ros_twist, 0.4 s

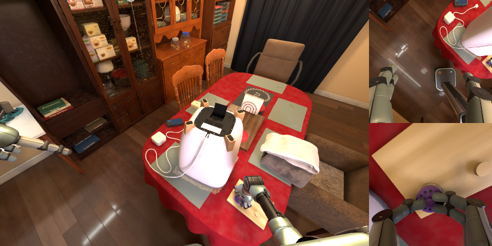R 352 -363 27, 1 0 -100, -97 -24 -1, 9, tips 0 -15 128, 12 11 129, -12 11 129. L 400 367 591, 25 -8 -97, -10 -99 5, 126, tips 0 75 145, 12 -74 147, -12 -74 147. Base. Camera 129 -7 930, 70 -10 -71, -13 -99 0

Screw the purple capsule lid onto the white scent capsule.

right_twist: {linear: {x: 0.000, y: 0.000, z: 0.000}, angular: {x: 0.00, y: 0.00, z: -0.15}}
right_gripper: {position: 0.000}
right_thumb: {thumb_x: 0.000, thumb_y: 0.000, thumb_z: 0.000}
right_index: {index_x: 0.000, index_y: 0.000, index_z: 0.000}
right_middle: {middle_x: 0.000, middle_y: 0.000, middle_z: 0.000}
left_twist: {linear: {x: 0.000, y: 0.000, z: 0.000}, angular: {x: 0.00, y: 0.00, z: 0.00}}
left_gripper: {position: 0.126}
left_thumb: {thumb_x: 0.000, thumb_y: 0.000, thumb_z: 0.000}
left_index: {index_x: 0.000, index_y: 0.000, index_z: 0.000}
left_middle: {middle_x: 0.000, middle_y: 0.000, middle_z: 0.000}
cmd_vel: {linear: {x: 0.000, y: 0.000}, angular: {z: 0.000}}
